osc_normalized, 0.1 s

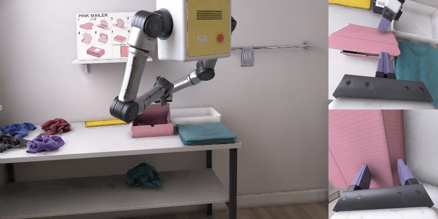R 492 -160 90, -39 62 -68, 60 -39 -70, 65. L 334 -71 203, 66 -43 -61, -54 -84 0, 0. Base. Camera -1221 1207 591, 75 -63 -21, -64 -76 -3

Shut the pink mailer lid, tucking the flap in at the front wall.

[-0.005, 0.005, -0.002, 0.000, 0.001, 0.007, -0.38, 0.007, -0.009, -0.003, 0.001, 0.001, 0.006, 1.00, 0.000, 0.000, 0.000]
